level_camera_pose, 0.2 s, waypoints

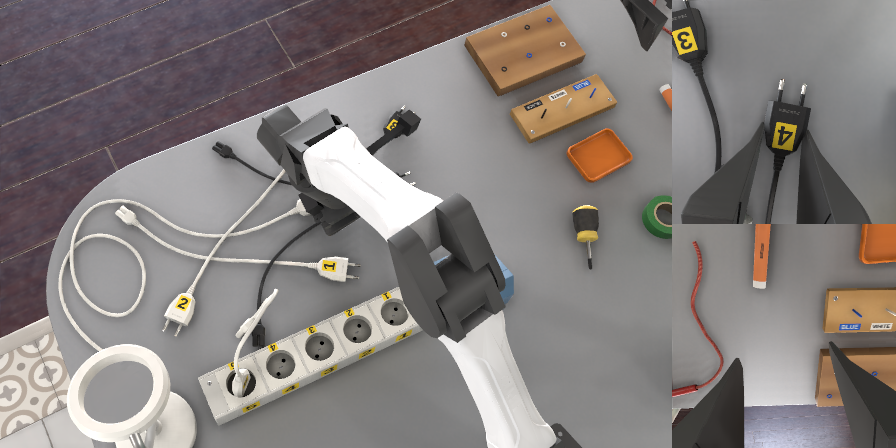R 516 961 754, -3 100 -1, -80 -3 -60, 75. L 103 1050 535, 38 90 21, 42 3 -91, 34. Camera 1082, 3 91 41, 100 -3 0
R629740438497600499420497440075 L526762384538590521542503409034

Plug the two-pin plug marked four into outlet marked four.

L523753382529592528535516408024
